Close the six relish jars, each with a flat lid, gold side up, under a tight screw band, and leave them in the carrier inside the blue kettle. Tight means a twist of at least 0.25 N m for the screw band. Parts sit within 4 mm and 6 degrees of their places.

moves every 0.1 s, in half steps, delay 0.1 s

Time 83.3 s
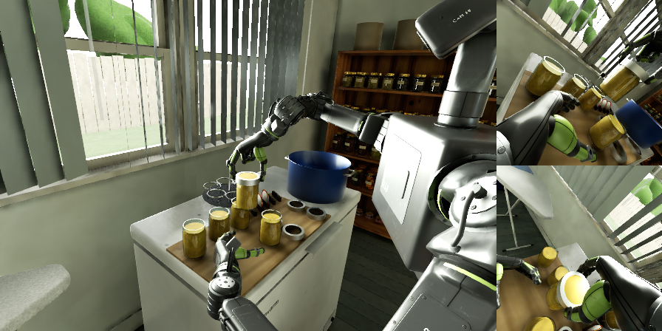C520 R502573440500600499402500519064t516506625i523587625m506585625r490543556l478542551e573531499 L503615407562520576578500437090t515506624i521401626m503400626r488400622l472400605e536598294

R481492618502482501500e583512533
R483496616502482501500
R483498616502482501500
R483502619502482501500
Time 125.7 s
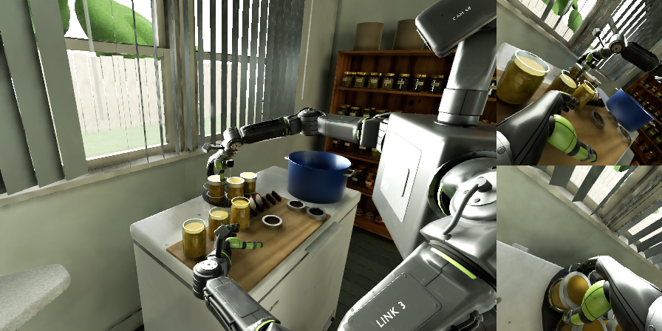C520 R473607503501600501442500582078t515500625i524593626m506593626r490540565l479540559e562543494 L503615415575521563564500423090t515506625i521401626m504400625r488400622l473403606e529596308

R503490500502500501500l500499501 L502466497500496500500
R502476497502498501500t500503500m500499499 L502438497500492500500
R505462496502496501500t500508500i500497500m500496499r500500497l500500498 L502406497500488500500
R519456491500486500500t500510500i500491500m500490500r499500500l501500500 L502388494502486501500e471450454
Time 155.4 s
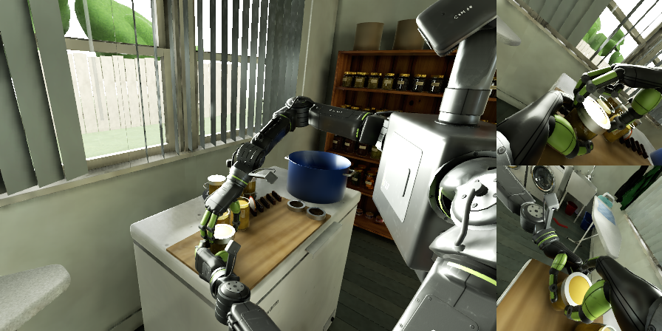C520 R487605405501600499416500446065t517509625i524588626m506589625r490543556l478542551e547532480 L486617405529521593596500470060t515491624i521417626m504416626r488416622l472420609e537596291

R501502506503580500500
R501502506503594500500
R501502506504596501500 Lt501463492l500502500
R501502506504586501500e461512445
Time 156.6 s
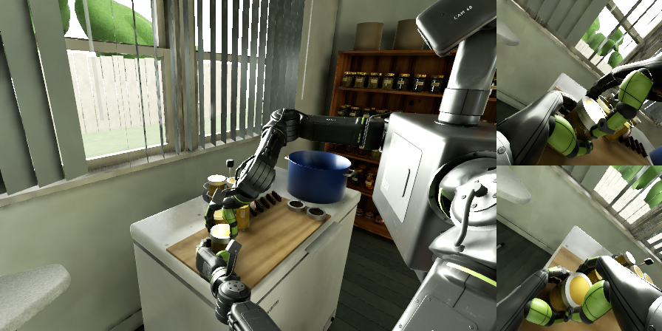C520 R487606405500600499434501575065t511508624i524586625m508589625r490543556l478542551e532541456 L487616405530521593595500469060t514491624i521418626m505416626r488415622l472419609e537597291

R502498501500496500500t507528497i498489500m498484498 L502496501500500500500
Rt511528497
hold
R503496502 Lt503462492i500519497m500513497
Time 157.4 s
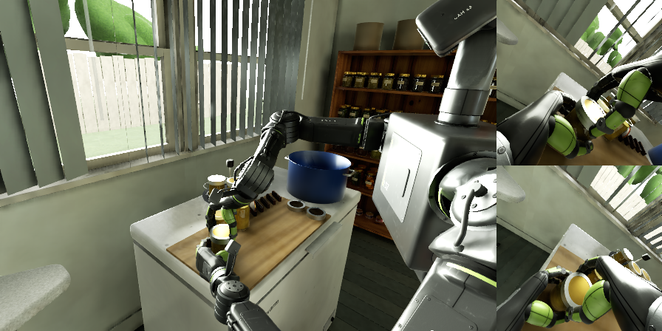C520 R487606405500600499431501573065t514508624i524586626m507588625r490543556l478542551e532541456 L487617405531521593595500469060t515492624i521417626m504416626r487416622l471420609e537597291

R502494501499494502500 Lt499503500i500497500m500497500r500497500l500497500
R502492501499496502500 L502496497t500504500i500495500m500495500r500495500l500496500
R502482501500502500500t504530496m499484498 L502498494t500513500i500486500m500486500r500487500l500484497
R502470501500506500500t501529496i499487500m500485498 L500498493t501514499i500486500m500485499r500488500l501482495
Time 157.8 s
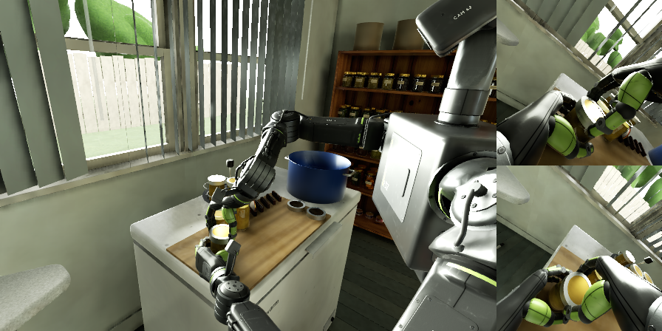C520 R487605405500600499429501571065t520508625i523587625m506588625r490543556l478542551e533541457 L487616404530521593595500469073t514498624i521411626m504410626r487409622l471413609e538596290

R503446500e500466497 L500496490t501509499m500490499r500491500l501487496
R502418501500496500500t498528497i499488500m500486498 L498494486t501502500m500497499
R501394508502494501500 L497494483
R500388520500496500500t498529496i500487500m500485498 L499494484
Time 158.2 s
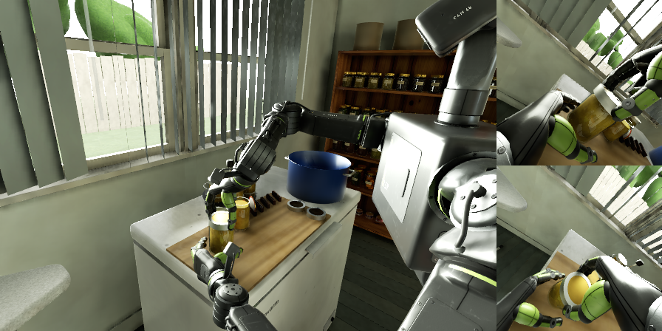C520 R486592405500600499429501571065t519508625i523588626m505588625r490543556l478542551e533535458 L486616402530521593595500470092t515507624i521400626m504400625r487401622l472400605e538596289

R495404548500496500500t499533494i500485499m501483497 L498494489
R488426581500494500500t500536493i500483499m501481496e540462561 L499494492
R485454605500492500500e551478576 L501498496
R483476619500490500500e557496581
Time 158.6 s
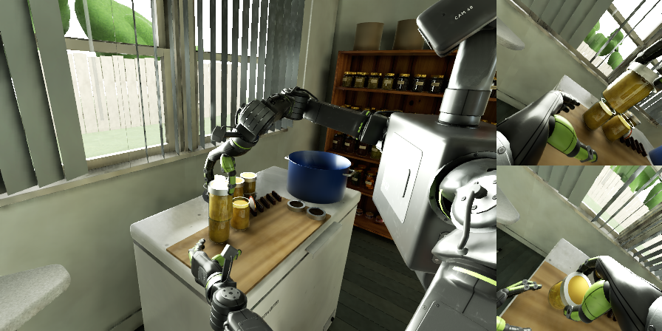C520 R484573421500600499426501567064t517508625i524587626m506588625r490543556l478542551e542524471 L485615399530521593595500469091t515506624i521400626m504400625r487400622l472400605e539596287

R481490625502490501500e561508579 L502498501
R481494625502492501500e561510569
R482494623500492500500t500534493i498484499e560514561
R482492623500490500500e557512551
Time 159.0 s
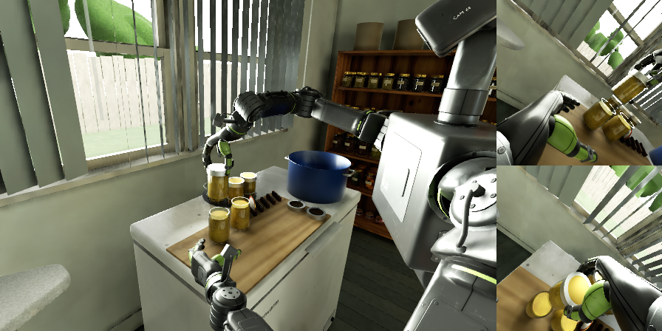C520 R479572449501600499421501562064t517508625i524587626m506588625r490543556l478542551e555526487 L485615399530521593595500469091t515506624i521400626m504400625r487400622l472400605e539596287

R482494623502490501500t500533494i499485499m500482496e551512542
R480494624500492503500t500531495i499486499m500483497e543516533
R480496624500492503500t500529495i499487499m500484497e536514526
R481496622502492501500t500528496i499488499m500485497e529510518
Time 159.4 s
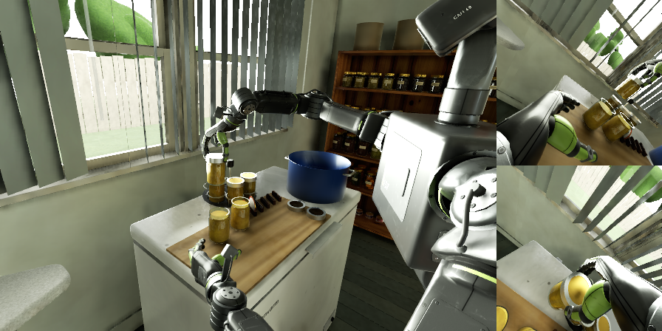C520 R475572473500600499418501557064t516508625i524587626m507588625r490543556l478542551e563528494 L485615399530521593595500469091t515506624i521400626m504400625r487400622l472400605e539596287

R481496622502492501500t500526497i499489500e519508511
R481496622502490501500m500486498
R482500620502490501500t501525497i499490500
R481504618500492503500t501528496i499489499m499485497
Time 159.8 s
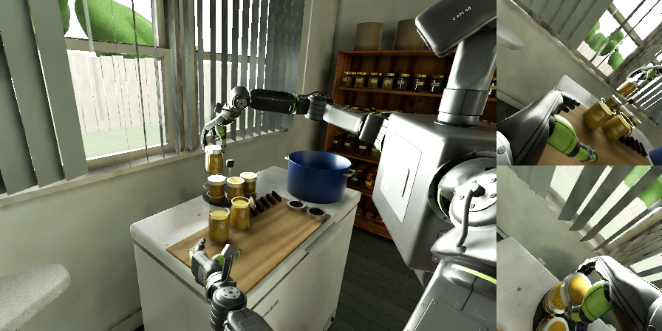C520 R470573504501600499413501550065t516507625i524587626m507588625r490543556l478542551e568531497 L485615399530521593595500469091t515506624i521400626m504400625r487400622l472400605e539596287

R483514599500492503500t502531495i499487499m499484497
R488522575502494501500t502532495i499486500m499483497
R492518541i499486500m500483497
R497508510
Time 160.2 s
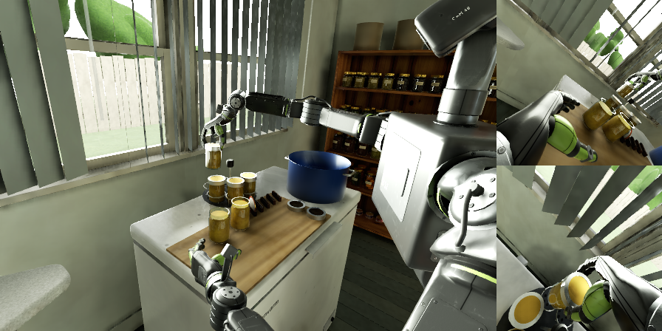C520 R467578522501600499411501546065t516508625i523587626m506588625r490543556l478542551e563535494 L485615399530521593595500469091t515506624i521400626m504400625r487400622l472400605e539596287

R499498494
R502494494t501534494i499485499m500482497
hold
hold
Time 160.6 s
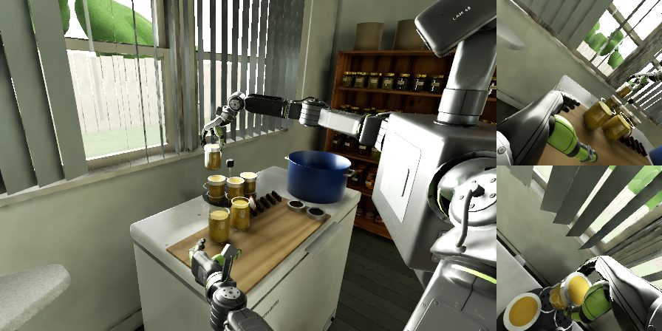C520 R467579522500600500411500546064t516508625i523587626m506588625r490543556l478542551e563535494 L485615399530521593595500469091t515506624i521400626m504400625r487400622l472400605e539596287

hold
Rt501533495i499486499
hold
hold
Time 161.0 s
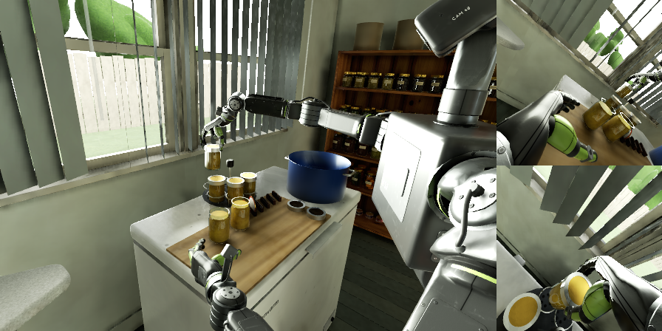C520 R467579522500600500411500546065t516508625i523587626m506588625r490543556l478542551e563536494 L485615399530521593595500469091t515506624i521400626m504400625r487400622l472400605e539596287

Rt502532495i499487499m500483497
hold
R502492494t501531495m500484497
R501492491t501530495
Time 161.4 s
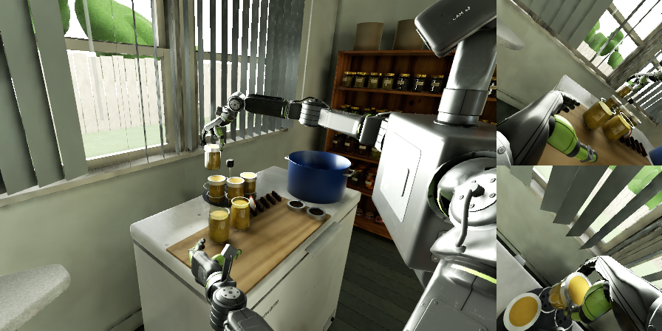C520 R467579522500600500411500546065t516508625i523587626m506588625r490543556l478542551e563536494 L485615399530521593595500469091t515506624i521400626m504400625r487400622l472400605e539596287

Ri499488499
Rt501529496i499488500
Rm500485497
hold
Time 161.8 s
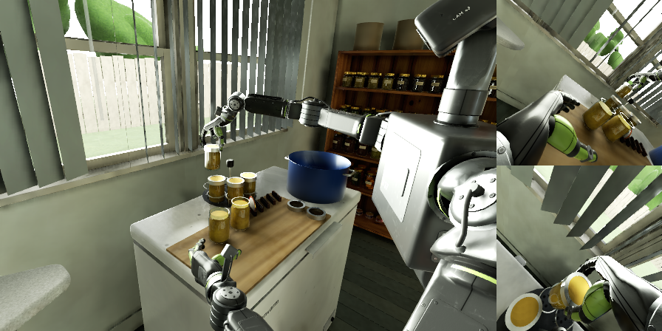C520 R467579522500600500411500546065t516508625i523587626m506588625r490543556l478542551e563535494 L485615399530521593595500469091t515506624i521400626m504400625r487400622l472400605e539596287

R502498497
R502504494504498498500t501530495i499487499m500484497
R503522492
R503544490504500498500e494514498
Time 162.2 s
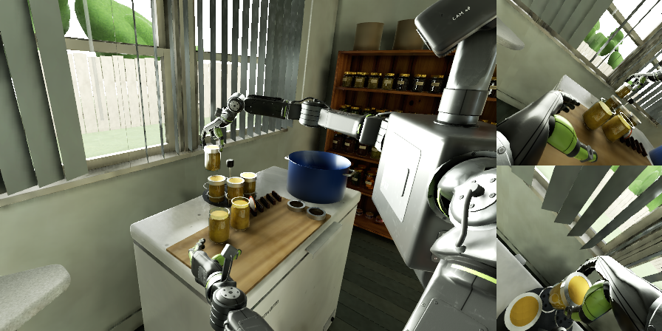C520 R466580521501600501411500546065t516508625i523587626m506588625r490543556l478542551e563536494 L485615399530521593595500469091t515506624i521400626m504400625r487400622l472400605e539596287

R503564492e494520498
R502570497501500498500
R502568497t501529496
R502554497
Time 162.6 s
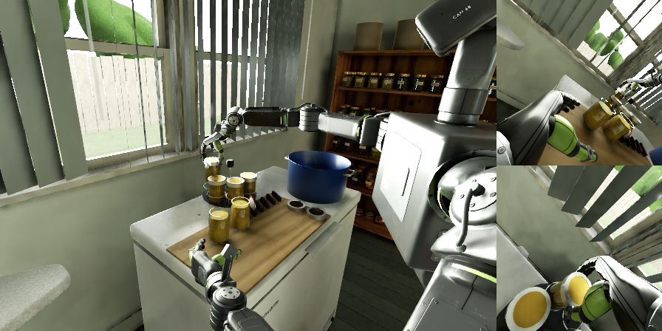C520 R466597521503600502411501546065t516508625i523587625m506588625r490543556l478542551e562542494 L485615399530521593595500469091t515506624i521400626m504400625r487400622l472400605e539596287

R504540495t501524497i499490500m500486498
R505532496t501521498i499491500m500488498
R505528496t500511499i500495500m500494499
R502518497t499500500i500499500m500499500
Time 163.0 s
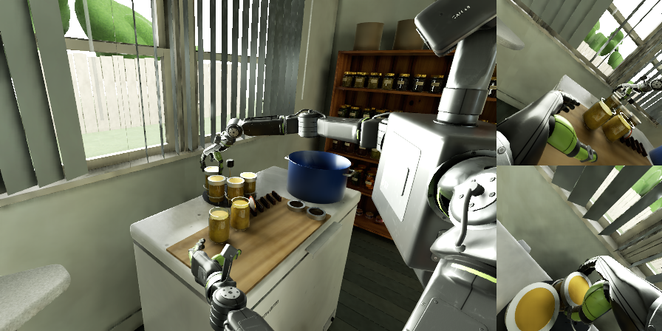C520 R466605521502600502411501546065t516508625i523588625m506589625r490543556l478542551e562545493 L485615399530521593595500469091t515506624i521400626m504400625r487400622l472400605e539596287

R502506497t500497500i500502500m500502500
Rt500496500i500504500m500504500
R505500496t500492500i500507500m500507500r500499502l500499501
Rt499494500i500506500m500506500r500498506l501498505
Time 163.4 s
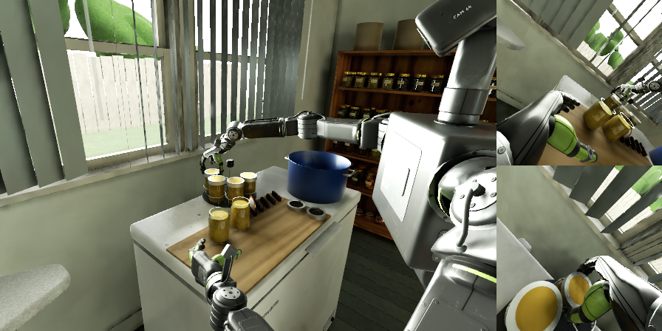C520 R466607521502600502411501546072t516504625i524591625m506592625r490543556l478542551e561547493 L485615399530521593595500469091t515506624i521400626m504400625r487400622l472400605e539596287

Rt499497500i500501500m500501500r500498504l501499504
Rm500498500r500497505l501498504
Rm500497500r500498504l500499505
R502492497t500504500i500499500r500500505 L491498499500502500500
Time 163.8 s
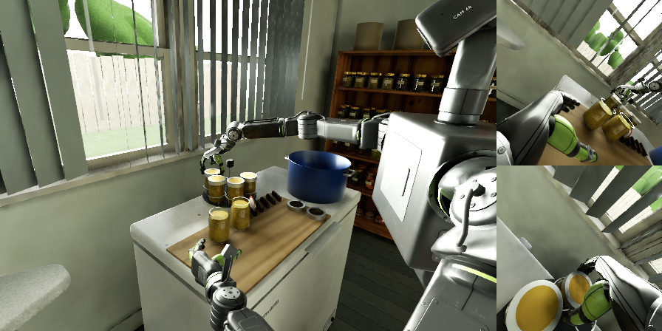C520 R467608521503600502411501546079t515500625i524593625m506594625r490539562l479539556e561547493 L485615399530521593595500469091t515506624i521400626m504400625r487400622l472400605e539596287

R502486497t500501500r500501504 L474498501500506500500
R502472497502498501500t500505500i500497500m500497500r500501501l501500501 L450498504500510500500
R502450497t500499500i500499500m500499500r500500501 L424498506500516500500
R501422498500494500500t500511500i500489500m500489500e498466503 L423498508499518502500
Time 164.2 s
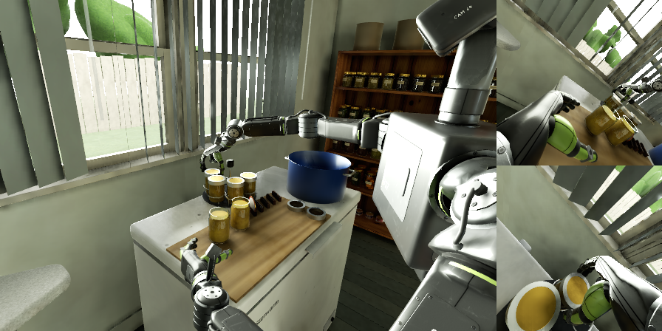C520 R467602521502600503411500545073t515503625i523591625m506592625r490540565l479539559e562545494 L474615400537521590592500462091t515506624i521400626m504400625r487400622l472400605e534596297

R501396498500486500500t500511500i500488500m500488500e500456503 L446496510499512502500
R509386491500480500500i500489500m500488500e509456504 L473496507500506500500
R520388480499476502500t500510500i500489500m500488500 L494496505
R540412462497474500500t499509500i500488500m500488500 L503498502
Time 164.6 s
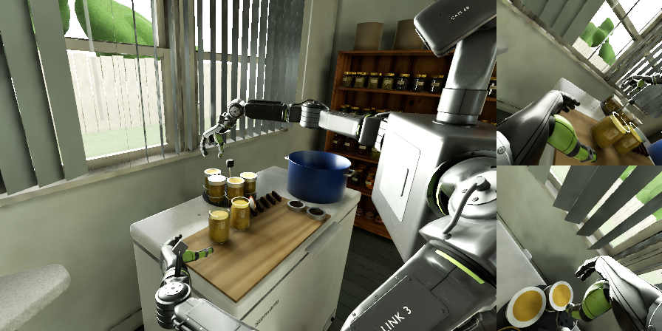C520 R468580519501600503405500532049t516514625i524579626m506578625r490540566l479539559e566535496 L467615402543521588590500456091t515506624i521400626m504400625r487400622l472400605e528594305

R562444439498472499500t499509500i500488500m500488500
R576470422498472499500t500510500i500494500m500495500
R586482412498474499500t500509500i500494500m500495500
R590490407498474499500t501506499i500495499m500496499
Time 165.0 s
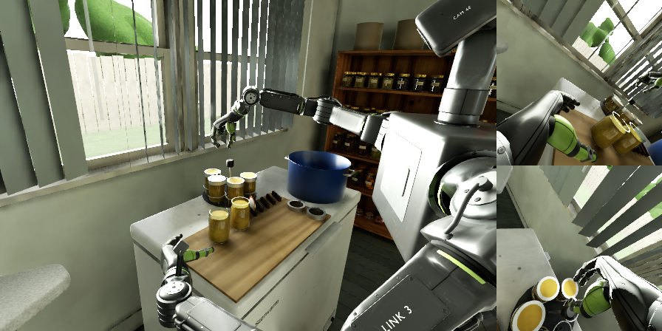C520 R483571504501600503401500512027t515526625i524567626m506568625r490540566l479539559e582534503 L467615403543521588590500456091t515506624i521400626m504400625r487400622l472400605e528594305

R591500405497472500500t500503500i500497500m500497500e578506519
R590514407496472499500t500508498i500496499m500496499r500500499e574506514
R587522410496472499500t500501500i500501500m500500501r499500500
R574538422496472502500i500501500r500500501
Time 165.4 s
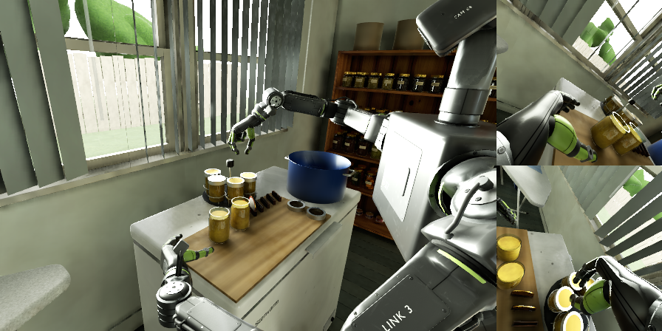C520 R500573487499600502400499494016t515532624i524563625m506564625r490540566l479539559e595535506 L467615403543521588590500456091t515506624i521400626m504400625r487400622l472400605e528594306

R552566446495472506500t500497501r500500501
R530594470493472513500
R514614488493474517500
R507610497494478515500
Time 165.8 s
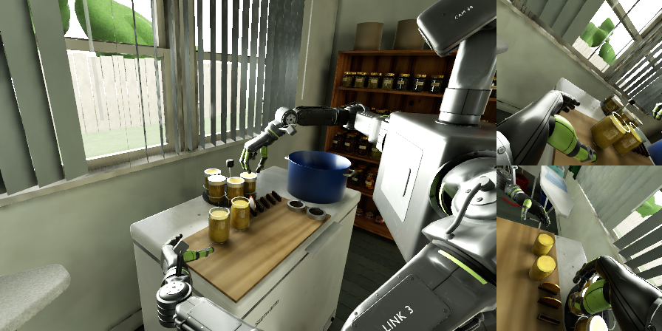C520 R509589477492600498404492473020t515530624i524565625m506565626r490540566l479539559e607539507 L467615403543521588590500456091t515506624i521400626m504400625r487400622l472400605e528594306

R504590501495484511500
R503564500497490508500
R501538498
R501516498
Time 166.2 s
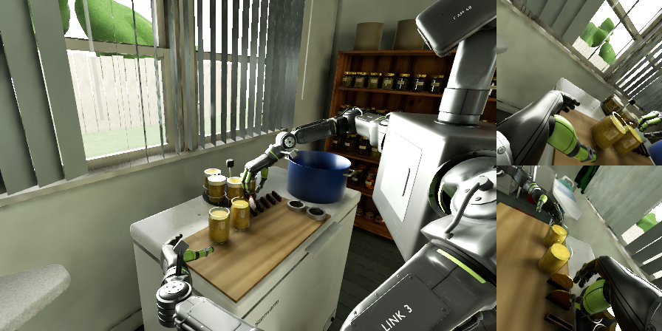C520 R510607478485599494408484463020t515530625i524565625m506565626r490540566l479539559e609543507 L467615403543521588590500456091t515506624i521400626m504400625r487400622l472400605e528594306

R502504497
hold
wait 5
R500498497
hold
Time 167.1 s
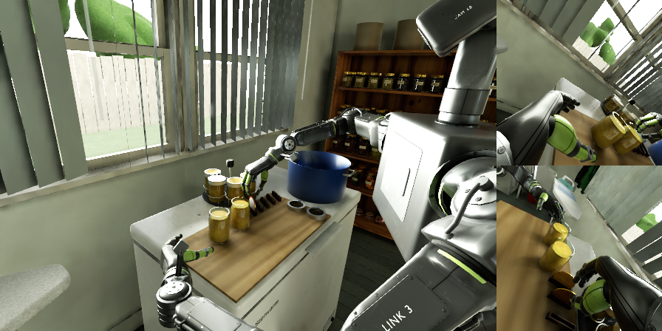C520 R509609478485599494408484463020t515530625i524565625m506565626r490540566l479539559e608543507 L467615403543521588590500456091t515506624i521400626m504400625r487400622l472400605e528594306

hold
hold
R503508500500502500500t500501500i500498500m500498499
R504520498t500503500i500496500m500496499
R504524498500502500500t500505499i500499500m500497499r500500499
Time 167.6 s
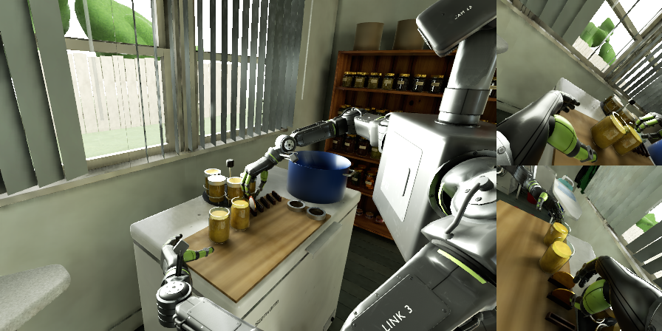C520 R510610478485599494408484464019t515530625i524564625m506564625r490540566l479539559e608544507 L467615403543521588590500456091t515506624i521400626m504400625r487400622l472400605e528594306

R501518498t500505500i500496500m500496500
R501510498t500501500i500499500m501500500
Rt500504499i500497499m500499499l500500499
R501498498t500504500i500496500m500496500l500500501
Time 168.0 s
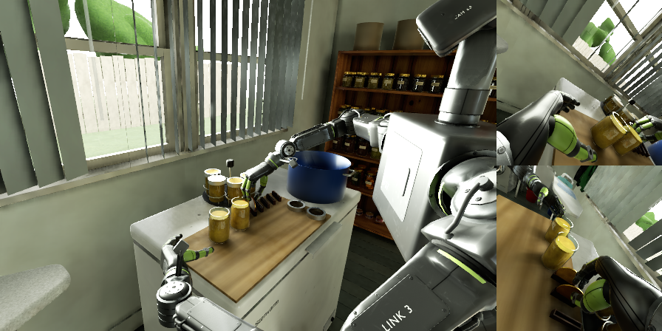C520 R510614478486599494408484465011t515534624i524560625m506560625r490540566l479539559e607544507 L467615403543521588590500456091t515506624i521400626m504400625r487400622l472400605e528594306

hold
Ri500497501r500500501l500500501
R502498497t500504500i500495500m500496500
Rt500504500i500495500m500496500
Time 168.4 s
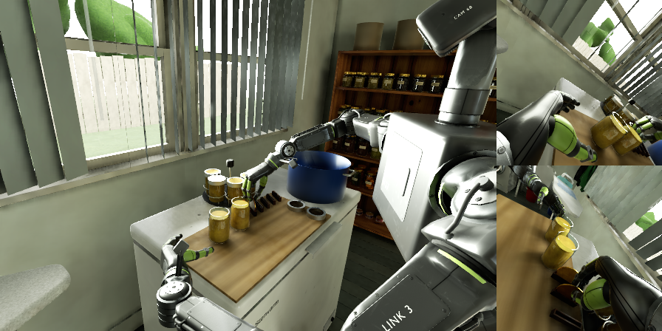C520 R510614478485599494408484465003t515538624i524557626m506556625r490540566l479539560e607544507 L467615403543521588590500456091t515506624i521400626m504400625r487400622l472400605e528594306

Rt500504500i500494500m500495500
Rt500503499i499498499m500499499
Rt501508497i499496498m500498498r500501498l500501498
Rt501513495i498494497m500496497r500500497l501500497
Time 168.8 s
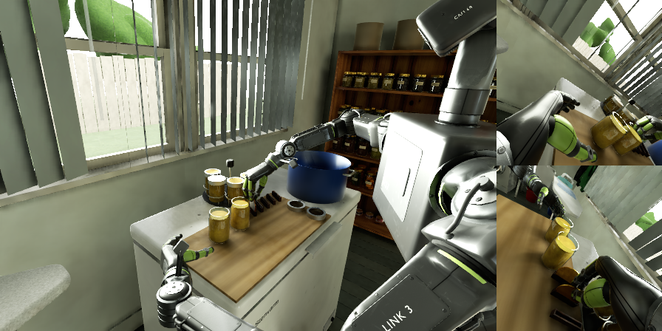C520 R510614478485599494408484465000t515539625i524553626m506554625r490540566l479539560e607544507 L467615402543521588590500456091t515506624i521400626m504400625r487400622l472400605e528594306

Rt501514494i499496497l501500497
R501498498r500500497l501501497
R501492498r500500497l501500497
R502482497t501512496i499494497r500500497l501500498
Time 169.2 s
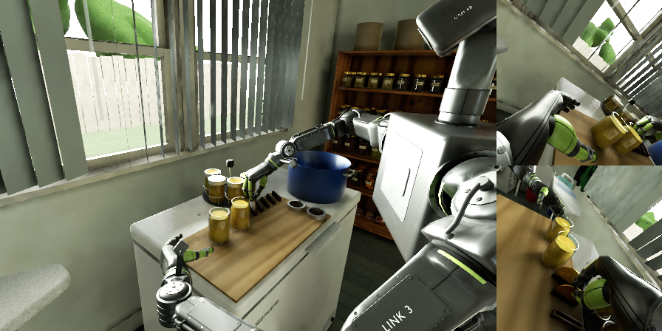C520 R510614478485599494408484465000t515540624i524554626m507554624r490540563l479539557e607544507 L467615403543521588590500456091t515506624i521400626m504400625r487400622l472400605e528594306

R501466496503498500500r500500497l500500498
R500454493506494499500
R500444483514480501500r500501497l500500498
R497436470526462499500
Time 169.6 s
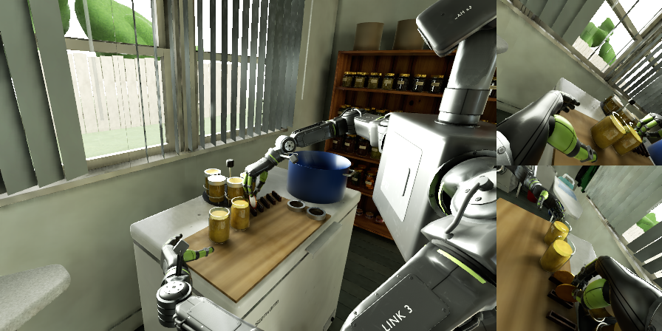C520 R510607477486599497409486461000t515541624i524554625m507554625r490540559l479540554e608543507 L467615403543521588590500456091t515506624i521400626m504400625r487400622l472400605e528594306

R497434460536448499500t502511496l500501498e464486501
R496434455541440498500r499501498e453482500
R497436453544436497500e444480496 Le499500504
R498440452544436497500e439480493
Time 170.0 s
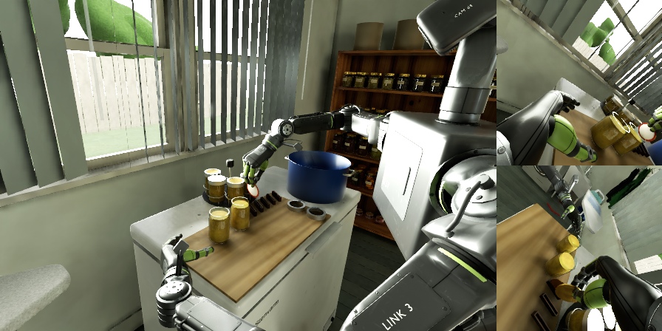C520 R508593470484597518432502426000t516541624i524554625m507554625r490541557l479541552e599539507 L467615403543521588590500456091t515506624i521400626m504400625r487400622l472400605e529594306

R498450444544436497500r500502499l500501499e431476490
R497464436544436497500
R496478428543436499500
R494490424543438499500
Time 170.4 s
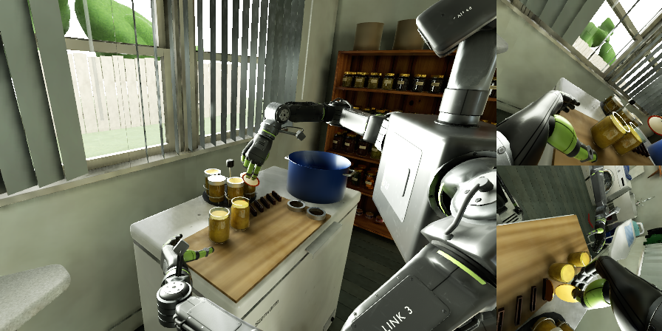C520 R507584460473589537469528409000t516541624i524554625m507554625r490543556l478542551e588535505 L467615403543521588590500456091t515506624i521400626m504400625r487400622l472400605e528594306

R495500422544438497500
R496508423544436497500
R497516426541436498500
R497522429541438498500e417482445
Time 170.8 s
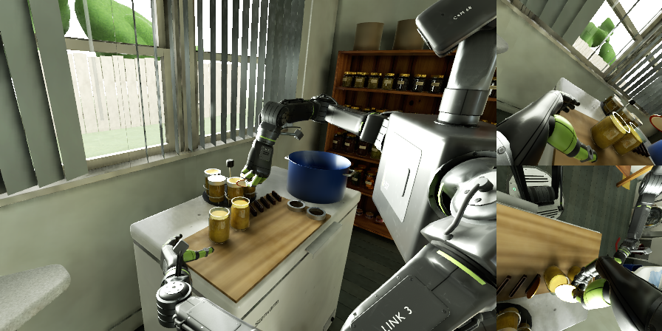C520 R505584442450573546517561423000t516541624i524554625m507554625r490543556l478542551e564531495 L467615403543521588590500456091t515506624i521400626m504400625r487400622l472400605e528594306

R498532434543438499500
R497538439543438499500
R499540450536448499500
R500534463526460499500
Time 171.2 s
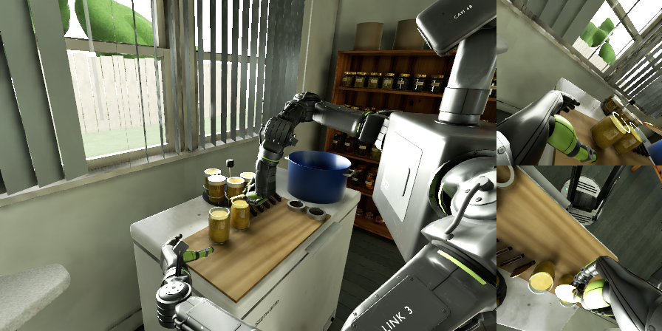C520 R503591428431560540546580461000t516541624i524554625m507554625r490543556l478542551e549529481 L467615402543521588590500456091t515506624i521400626m504400625r487400622l472400605e529594306

R502524480514478498500
R504512495506492499500
hold
R503500500
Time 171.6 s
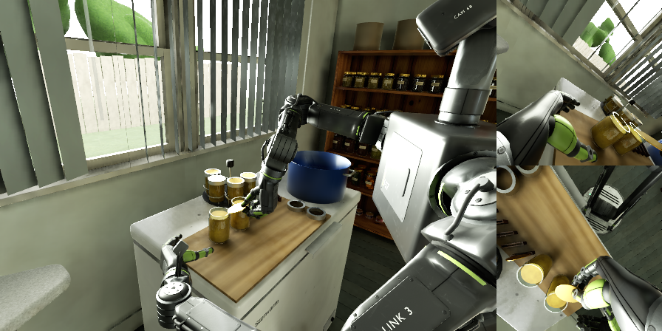C520 R503595424426557535552582476000t516541624i524554625m507554625r490543556l478542551e546531478 L467615402543521588590500456091t515506624i521400626m504400625r487400622l472400605e529594306

hold
hold
hold
hold
hold
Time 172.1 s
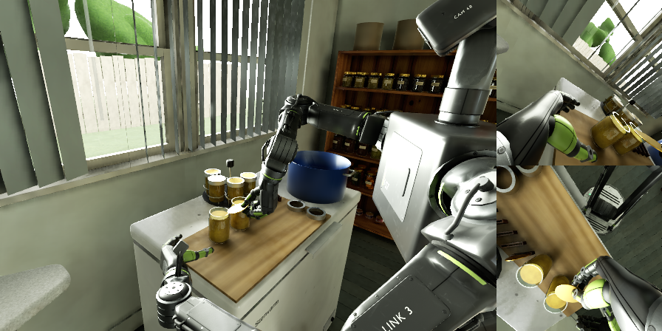C520 R503596424426557535552582476000t516541624i524554625m507554625r490543556l478542551e545531478 L467615402543521588590500456091t515506624i521400626m504400625r487400622l472400605e529594306

hold
R502498501
R503498502
R503498502
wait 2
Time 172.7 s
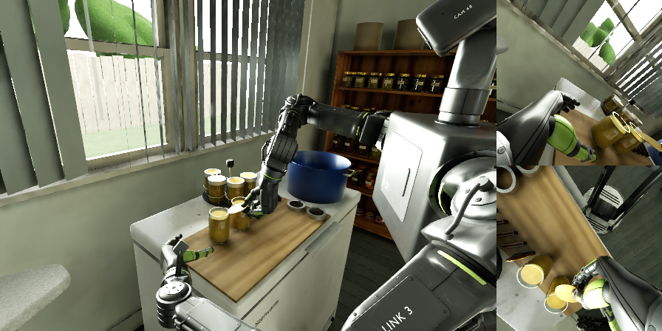C520 R503596424426557535552582476000t516541624i524554625m507554625r490543556l478542551e546531478 L467615402543521588590500456091t515506624i521400626m504400625r487400622l472400605e529594306

R484498508498500499500
R465496514495500496500
R450496521492502494500
R445498524492502494500
